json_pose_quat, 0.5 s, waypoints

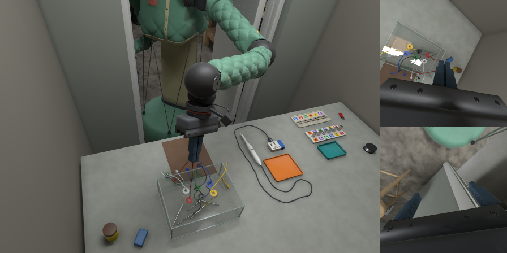R 306 -158 674, 13 10 -99, -18 98 8, 110. L 1022 568 1137, 43 14 -89, 80 -51 30, 2. Camera 1409 684 1678, -65 -23 -72, -39 92 6
{"right": {"position": [0.306, -0.158, 0.674], "rotation": [0.068, -0.089, 0.993, 0.045], "gripper": 0.110}, "left": {"position": [1.022, 0.568, 1.137], "rotation": [0.049, 0.840, 0.490, 0.226], "gripper": 0.002}}

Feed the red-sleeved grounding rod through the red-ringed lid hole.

{"left": {"position": [1.021, 0.565, 1.131], "gripper": 0.004}}
